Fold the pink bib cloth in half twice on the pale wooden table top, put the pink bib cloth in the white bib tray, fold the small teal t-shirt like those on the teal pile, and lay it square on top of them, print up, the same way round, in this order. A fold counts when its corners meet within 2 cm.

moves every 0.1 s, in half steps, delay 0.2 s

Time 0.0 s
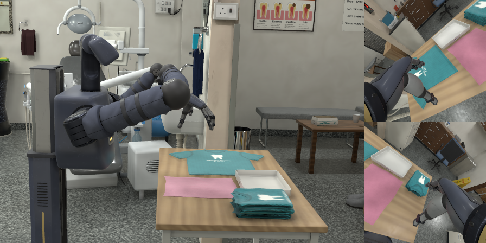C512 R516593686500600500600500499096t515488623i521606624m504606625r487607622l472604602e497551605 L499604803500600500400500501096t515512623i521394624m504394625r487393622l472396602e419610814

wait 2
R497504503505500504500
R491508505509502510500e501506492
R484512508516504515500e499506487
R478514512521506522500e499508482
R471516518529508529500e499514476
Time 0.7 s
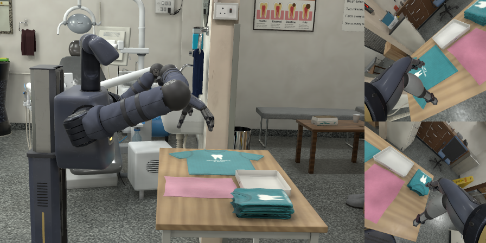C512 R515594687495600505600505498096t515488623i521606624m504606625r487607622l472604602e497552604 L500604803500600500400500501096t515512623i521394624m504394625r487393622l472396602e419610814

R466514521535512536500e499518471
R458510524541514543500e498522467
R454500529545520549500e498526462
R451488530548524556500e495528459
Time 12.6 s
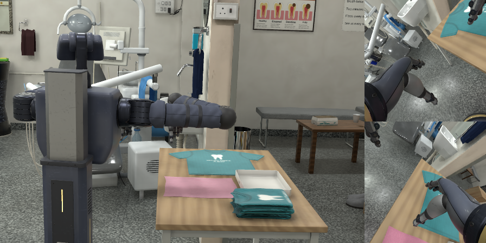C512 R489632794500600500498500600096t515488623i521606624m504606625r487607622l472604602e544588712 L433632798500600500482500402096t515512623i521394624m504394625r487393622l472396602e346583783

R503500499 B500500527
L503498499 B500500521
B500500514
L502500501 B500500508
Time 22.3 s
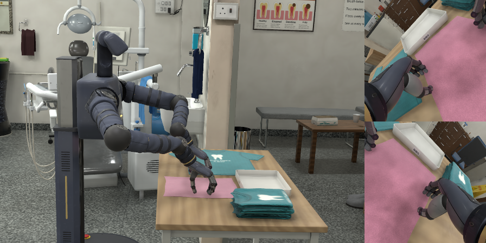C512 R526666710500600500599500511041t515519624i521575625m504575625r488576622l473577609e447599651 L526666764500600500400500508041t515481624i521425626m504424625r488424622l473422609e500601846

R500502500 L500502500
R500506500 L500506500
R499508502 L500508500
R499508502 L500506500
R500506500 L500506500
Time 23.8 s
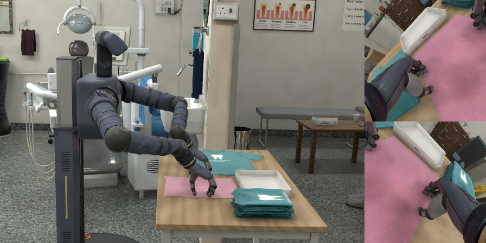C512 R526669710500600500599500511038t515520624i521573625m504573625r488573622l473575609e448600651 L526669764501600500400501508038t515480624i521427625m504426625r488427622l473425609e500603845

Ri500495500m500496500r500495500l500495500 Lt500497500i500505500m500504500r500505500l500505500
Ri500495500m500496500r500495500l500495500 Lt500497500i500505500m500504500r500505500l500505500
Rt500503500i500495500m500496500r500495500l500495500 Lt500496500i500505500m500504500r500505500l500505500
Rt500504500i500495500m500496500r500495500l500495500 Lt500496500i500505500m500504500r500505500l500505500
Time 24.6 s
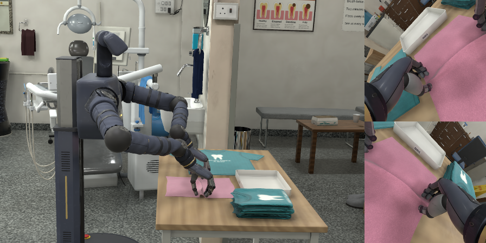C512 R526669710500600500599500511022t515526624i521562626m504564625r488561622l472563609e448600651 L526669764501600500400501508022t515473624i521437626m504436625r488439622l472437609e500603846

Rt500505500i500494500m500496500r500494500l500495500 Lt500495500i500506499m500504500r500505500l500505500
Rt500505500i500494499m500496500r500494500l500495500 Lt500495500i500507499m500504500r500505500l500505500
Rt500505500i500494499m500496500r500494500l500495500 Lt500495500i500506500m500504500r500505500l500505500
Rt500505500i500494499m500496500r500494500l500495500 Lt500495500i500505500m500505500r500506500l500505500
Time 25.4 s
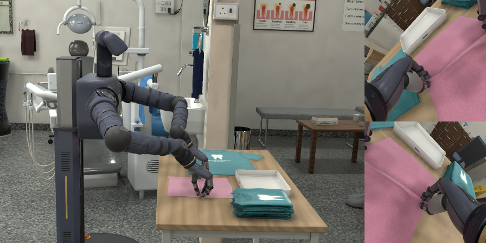C512 R526669710500600500599500511004t515534625i521551626m504555625r487548622l472550609e448600651 L525669764500600500400500508004t515466625i521449626m504446625r487452622l472449609e500603846

Rm500494499 Lt501488496i499504498m500503498
Rt501510497i499495498m500497498 Lt502473491i498511496m500505497
R499506497500500500500t502525491i498489495m500495496 Lt504462482i498517492m501508494
Rt504537483i497482491m501492494 Lt504460480i498520490m501510495
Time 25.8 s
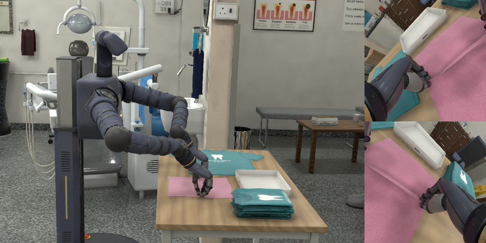C512 R527669711500600500599500511001t515534625i522549625m504551626r488547622l472549609e448600651 L526669764500600500400500508001t516465625i521451625m504448626r488453622l472451609e500603845

Rt505539480i497479489m501490494 Lm501509495
L501506503
hold
Li497522489m500510495
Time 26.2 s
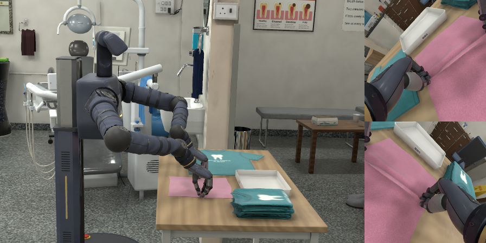C512 R526669710500600500599500511000t515538625i522551626m504551625r488547622l472549609e447600651 L525669764500600500400500508000t515460624i522449626m504449625r488453622l472451609e500603845

hold
hold
hold
Lt506464481
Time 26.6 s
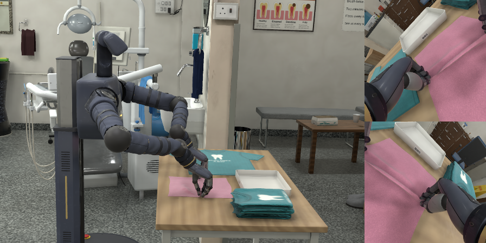C512 R526669711500600500599500511000t515539624i522551626m504551625r488547622l472549609e447600651 L525669764500600500400500508000t514459624i522449626m502450624r488453622l472451609e500603845

hold
Li497523489
hold
hold
hold
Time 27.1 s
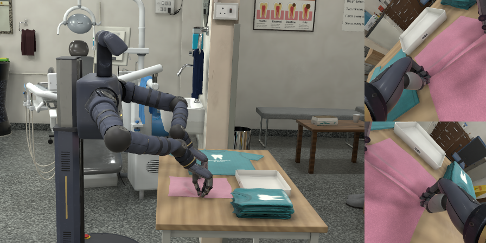C512 R526669711500600500599500511000t515539624i522551626m504551625r488547622l472549609e447600651 L525669764500600500400500508000t514458624i522449626m502450625r488453622l472451609e500603845

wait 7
R502498496 L503500503
R502492496 L503492503
R503482497 L505482504500500500500
R505472498i496478489 L505474504
R506464496 L505466504
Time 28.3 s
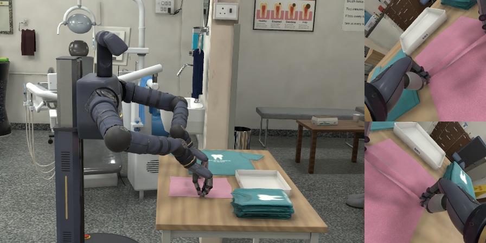C512 R526668710500600500599500511000t515539624i522551626m504551625r488547622l472549609e447599651 L526667764500600500400500508000t514457624i522449626m502450624r488453622l472451609e500602846

R508462497 L507462503e506470502
R510462497e505482498 L510462502e504470500
R512460496 L512464503
R512460496 L514464503
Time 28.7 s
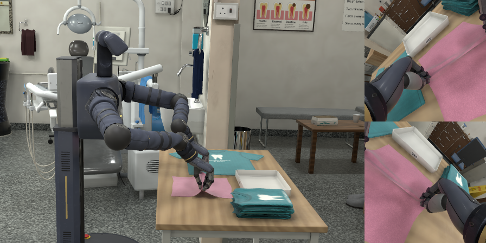C512 R528660710500600500599500511000t515539624i522551626m504551625r488547622l472549609e448596651 L527660764500600500400500508000t514457624i522449626m502450624r488453622l472451609e501597847

R514462497 L514462502
R516462498 L516462502
R519464497 L518464503
R520464498 L520464504
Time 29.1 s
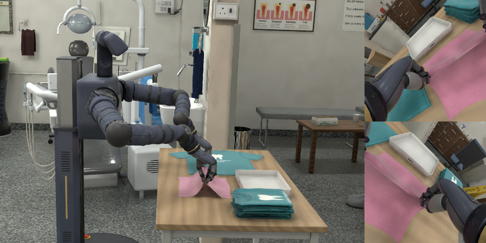C512 R531652710500600500599500511000t515539624i522551626m504551625r488547622l472549609e449594651 L530652764500600500400500508000t514457624i522449626m502450624r488453622l472451609e502593847

R520464498 L523464503
R523464496 L524466503
R525464497 L525464502e501476503
R527464498 L527464502e502476496
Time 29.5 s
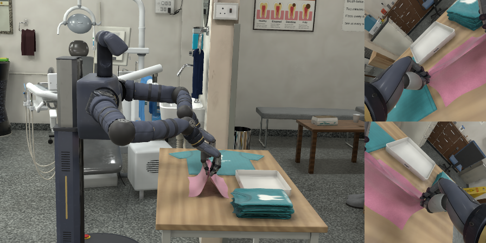C512 R535644710500600500599500511000t515539624i522551626m504551625r488547622l472549609e452593652 L534644764500600500400500508000t514457624i522449626m502450624r488453622l472451609e502589847

R528466496 L527466502e502478496
R529466497 L529466503
R529466497 L532468502
R529468497 L530470501
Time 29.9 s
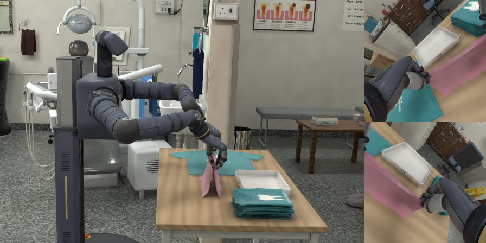C512 R541637710500600500599500511000t515539624i522551626m504551625r488547622l472549609e457592654 L540637764500600500400500508000t514457624i522449626m502450624r488453622l472451609e502584847

R525476497 L524474503
R519480497 L521480502
R514486497 L514486502
R508492497 L507492503
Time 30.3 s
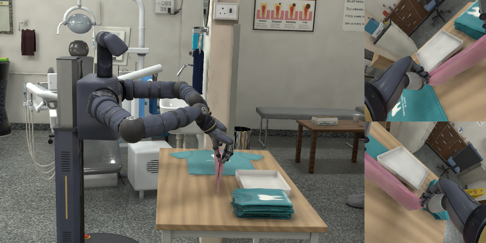C512 R547631710500600500599500511000t515539624i522551626m504551625r488547622l472549609e461591656 L546631764500600500400500508000t514457624i522449626m502450624r488453622l472451609e502582845

R503496497
hold
hold
hold
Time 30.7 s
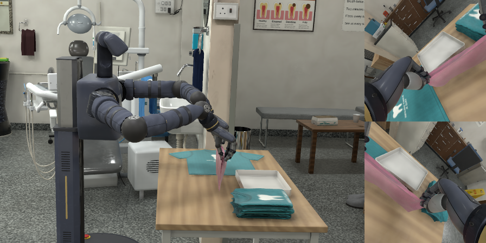C512 R548630710500600500599500511000t515539624i522551626m504551625r488547622l472549609e462591656 L547630764500600500400500508000t514457624i522449626m502450624r488453622l472451609e502582845

L501500503
hold
hold
hold
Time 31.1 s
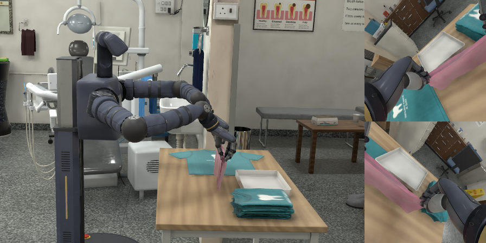C512 R548630710500600500599500511000t515539624i522551626m504551625r488547622l472549609e462591656 L547630764500600500400500508000t514457624i522449626m502450624r488453622l472451609e502582845

hold
hold
hold
hold
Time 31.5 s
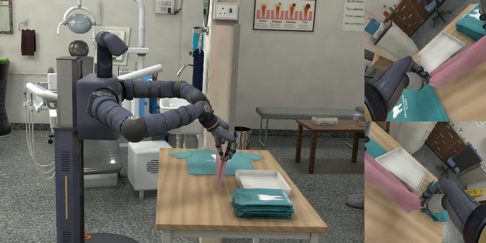C512 R548630710500600500599500511000t515539624i522551626m504551625r488547622l472549609e462591656 L547630764500600500400500508000t514457624i522449626m502450624r488453622l472451609e502582845

hold
hold
hold
hold
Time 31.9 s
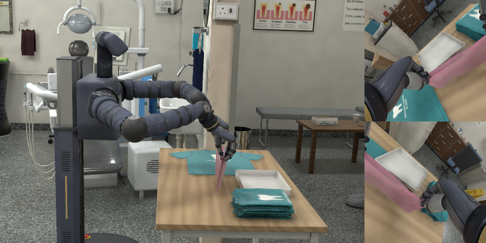C512 R548630710500600500599500511000t515539624i522551626m504551625r488547622l472549609e462591656 L547630764500600500400500508000t514457624i522449626m502450624r488453622l472451609e502582845

hold
hold
hold
R497502497 L497502503501500498500
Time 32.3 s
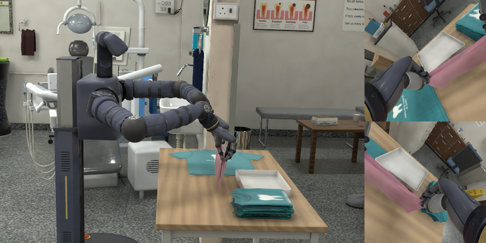C512 R548630710500600500599500511000t515539624i522551626m504551625r488547622l472549609e462591656 L547630764500600500400500508000t514457624i522449626m502450624r488453622l472451609e502582845

R493506497499500497500e490494494 L492506503
R486510497500500496500 L486510503502500496500
R482512497500500496500 L481512503500500496500
R477516497500500494500 L480516502500500494500
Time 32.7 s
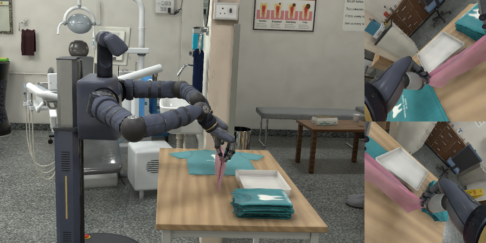C512 R547631710502600500599498511000t515539624i522551626m504551625r488547622l472549609e460591655 L545631764501600500400501508000t514457624i522449626m502450624r488453622l472451609e502582846

R475518498500500494500 L477520504500500494500
R473520498500500494500 L475522503499500493500
R474520496501500492500 L475522503499498493500
R476520497501500492500 L474520505501498492500
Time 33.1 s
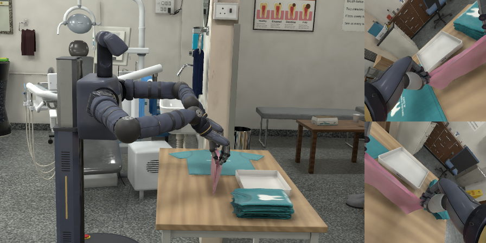C512 R541635710506600501599494512000t515539624i522551626m504551625r488547622l472549609e454592653 L541635764506600499401506508000t514457624i522449626m502450624r488453622l472451609e502585847

R476522497500500494500 L475520503501500492500
R476522497500500494500 L475522503499500493500e499506502
R475522498501500492500 L475522503499500493500
R473520498499502491500 L474522505501500492500
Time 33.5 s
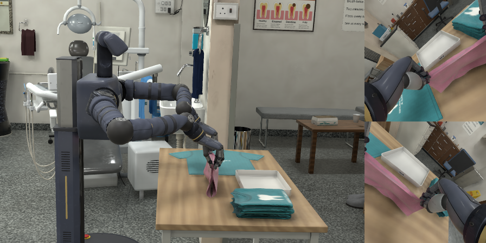C512 R536640710512599502599488512000t515539624i522551626m504551625r488547622l472549609e448592650 L535640764512599498401512508000t514457624i522449626m502450624r488453622l472451609e502587848

R473522498499502491500 L475522503501500492500
R476522497501500492500 L475522503500500494500
R477522497500500494500 L475522503499500493500
R476520497500500494500 L475522503499500491500
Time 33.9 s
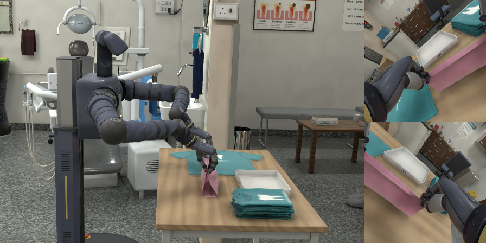C512 R531645710518598502598482511000t515539624i522551626m504551625r488547622l472549609e442592648 L530645764518598498402518508000t514457624i522449626m502450624r488453622l472451609e502590847

R475522498501500492500 L477522504501500492500
R476522497501500492500 L475524503500500494500
R476522497500500494500 L475522503499498493500e499512491
R476522497499500493500 L475522503499498491500e500510489
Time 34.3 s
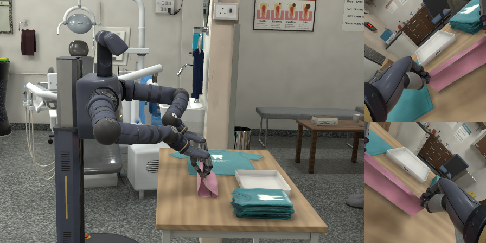C512 R526649711524597503596476511000t515539624i522551626m504551625r488547622l472549609e437592647 L525649764523597498403523508000t514457624i522449626m502450624r488453622l472451609e502594846

R476522497499500491500 L476522501501500492500
R476522497500502494500 L475524503500500494500
R476522497500502494500 L475522503500500494500
R477522497501500492500 L477522504500500494500
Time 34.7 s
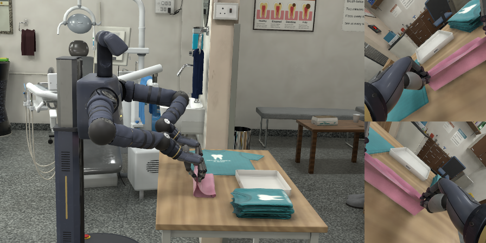C512 R521654710529596503595471511000t515539624i522551626m504551625r488547622l472549609e434592646 L520654764529596497405529507000t514457624i522449626m502450624r488453622l472451609e501597844

R477522497501500492500 L477524504500500494500
R476522497500500494500 L475524503500500494500
R476522497500500494500 L475522503500500494500
R476524497499500493500 L476522501499500493500e496516483
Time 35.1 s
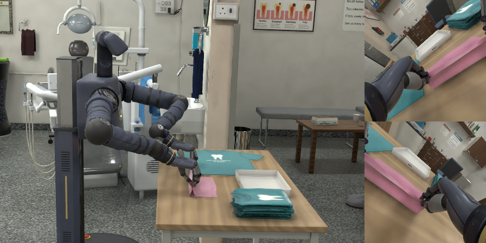C512 R516659711534594505593466511000t515539624i522551626m504551625r488547622l472549609e431592646 L515659764533594497406534508000t514457624i522449626m502450624r488453622l472451609e501601842

R477524497499502493500 L478522502499500491500e496514483
R480520496500502494500 L480522502500500494500t506466481e495516485
R482518497500500494500 L481518503500498496500
R486514497500500496500 L486514503500500496500
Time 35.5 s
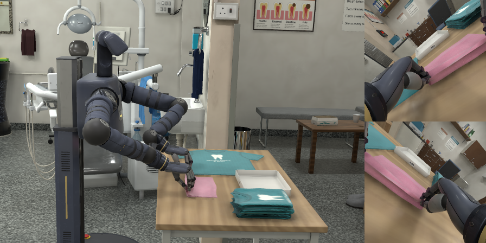C512 R511664711538592505592461510000t515539624i522551626m504551625r488547622l472549609e429592646 L510664764538592496408539508000t513456624i522449626m502450625r488453622l472451609e500605838

R491508496 L490510503502500496500
R497504497
R499502497
hold
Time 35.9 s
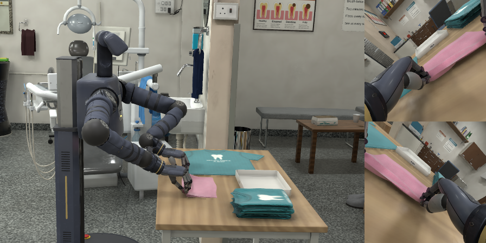C512 R509666711540591505591460510000t515539624i522551626m504551625r488547622l472549609e429593646 L508666764541591496409541507000t513456624i522449626m502450625r488453622l472451609e499607837

hold
Rt505535481 Lr500499500
Rt503524488i498487494m501497497r499505500l499505501 L499502502t505478489i498513494m502503498r499494501l499495501
Rt501502498i499507501m500510500r499513501l499514501 Lt503502498i499495499m502489500r499484501l499486501
Rt500485500i499517500m500514500r499521500l500521500 Lt502520501i499484500m501482501r500478500l500478501
Rt500481501i499518500m500518501r500516500 L501500503t502523501i499482500m501486500l501484500
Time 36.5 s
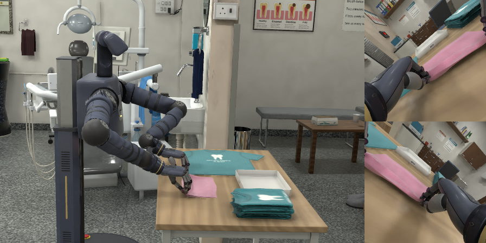C512 R509666711540591505591460510000t515540623i523553626m504554624r487552622l471554610e429593646 L508666764541591497409541507000t513456623i522447626m503447625r487447623l471446610e499607837

Ri499517499m500513500r501508499l501508499 Lt501522501i499483499m501487500r501490499l501492499
Rt500492500i499507499m500507500r501506499l501506499 Lt500508500i500493499m501494500r500495499l501495499
Rt500499500 Lt500501500
Ri500499500 Lr500499500
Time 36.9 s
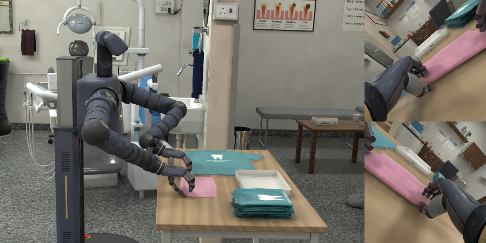C512 R509666710540591504591460510035t515522624i521572626m504571625r487568622l472570609e429593646 L508666765541591497409541507035t515479624i521428625m504429625r487430622l472430610e499607837

Rl500501500
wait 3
R498500499
L497500501
hold
hold
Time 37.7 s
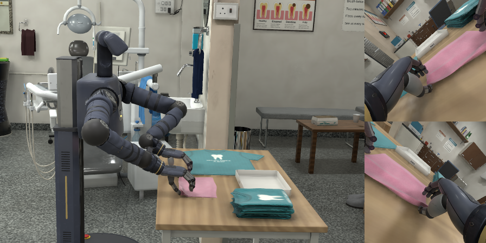C512 R509666710540591504591460510034t515523624i521571626m504571625r487572621l472574609e429593646 L508666765541591497409541507034t515478624i521429625m504429625r487429622l472427610e499607837

hold
hold
R497498501 L500498500
L498498499
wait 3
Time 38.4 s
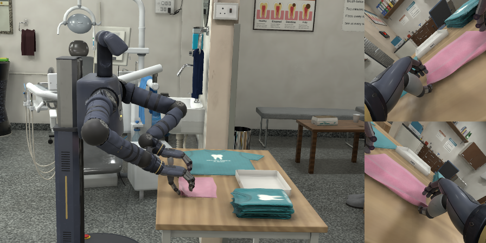C512 R508666710540591504591460510034t515523624i521571626m504571625r487572621l472574609e428593646 L507666765541591497409541507034t515478624i521429625m504429625r487429622l472427610e499607837

R494494498 L493494501499500502500
R486488497499500502500 L488488504500500504500
R486480497500498506500 L487480505501502507500
R491476496498494510500 L490474504501506509500
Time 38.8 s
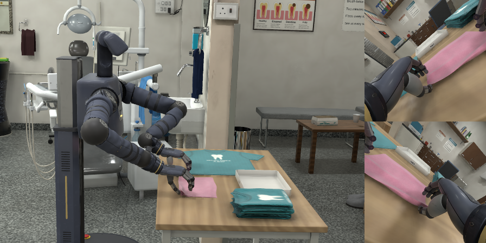C512 R507665710540592504591460510034t515523624i521571626m504571625r487572621l472574609e427591646 L506665765539592497408539507034t515478624i521429625m504429625r487429622l472427610e499607837

R500472496497488512500 L497472503502512512500
R510470497497484514500 L504472502503518514500e509460532
R516470498496482516500 L508470501503520514500e509452536
R518470499496480516500 L509470499503520514500
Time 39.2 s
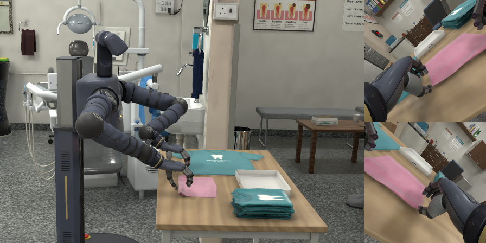C512 R506659709531595505593469519034t515523624i521571626m504571625r487572621l472574609e423585645 L505659766531595496406531516034t515478624i521429625m504429625r487429622l472427610e501601842

R520472499497480514500 L509474499503520514500
R522476500497482514500 L509476499503520514500
R521480502497480514500 L507478499503522514500
R522482500495480511500 L507480499504522512500
